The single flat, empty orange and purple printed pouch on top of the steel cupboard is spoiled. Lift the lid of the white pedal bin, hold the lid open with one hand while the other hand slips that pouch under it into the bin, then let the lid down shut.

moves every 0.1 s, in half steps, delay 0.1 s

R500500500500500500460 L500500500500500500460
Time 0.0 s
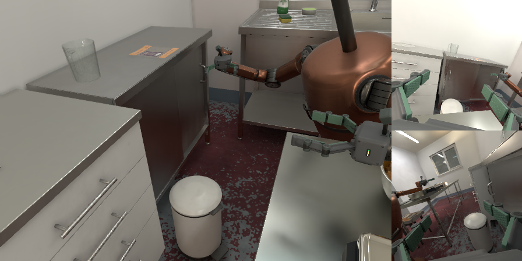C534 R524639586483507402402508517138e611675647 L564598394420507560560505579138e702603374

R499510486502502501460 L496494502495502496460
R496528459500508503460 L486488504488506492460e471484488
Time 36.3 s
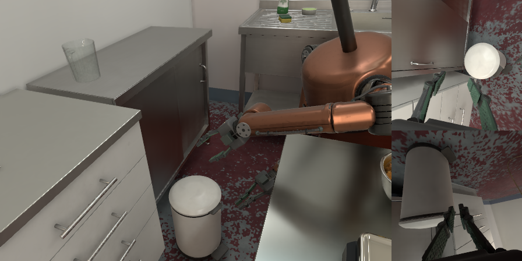C534 R540740459419547464545508411024e637710559 L503661454439572532560569459075e608583383

R528438514500500500540 L502500501
R520446510499500502538
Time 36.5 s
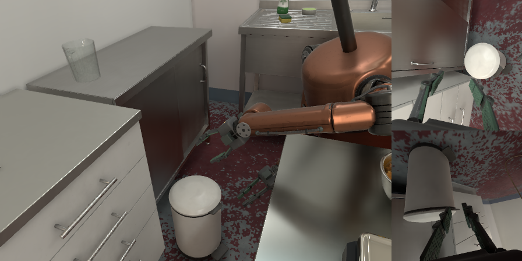C534 R543735460419547464545509411042e639710560 L503661454439572532560569459076e608583383

R512464505
hold
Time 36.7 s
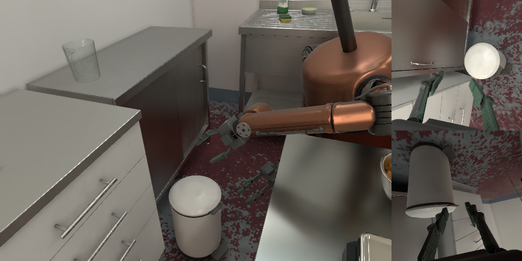C534 R544730461419547464545509411060e641710560 L503661454439572532560569459076e608583383

hold
hold
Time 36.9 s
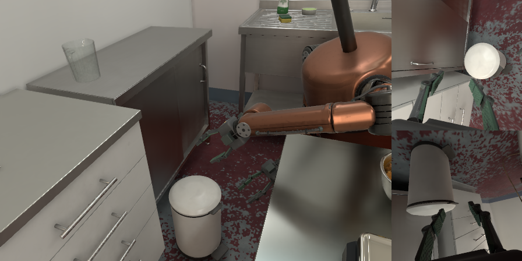C534 R545729461419547464545509411076e641710560 L503661454439572532560569459076e608583383

hold
hold
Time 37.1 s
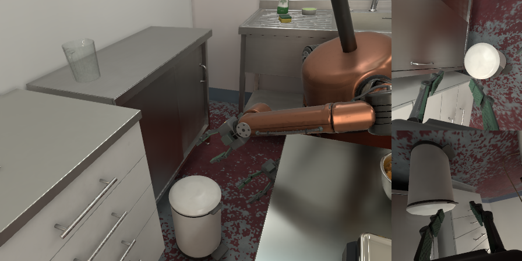C534 R545729461419546464545509411076e641710560 L503661454439572532560569459076e608583383

hold
hold
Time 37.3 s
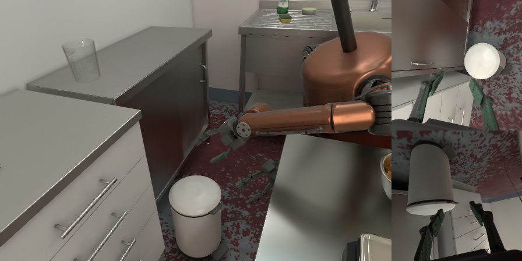C534 R545729461419546464545509411076e641710560 L503661454439572532560569459076e608583383

hold
hold
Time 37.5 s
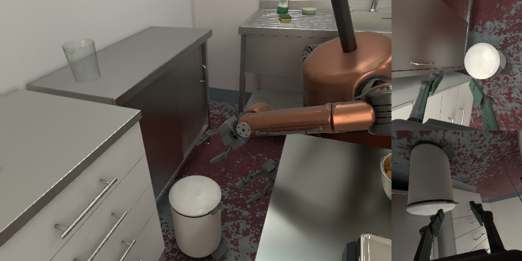C534 R545729461419546464545509411076e641710560 L503661454439572532560569459076e608583383

hold
hold
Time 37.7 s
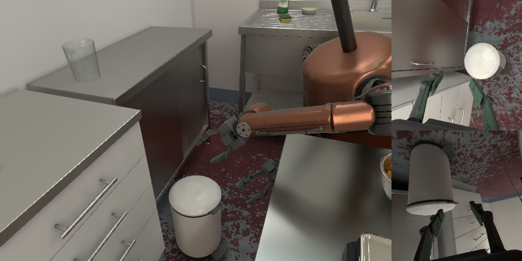C534 R545729461419546464545509411076e641710560 L503661454439572532560569459076e608583383

done
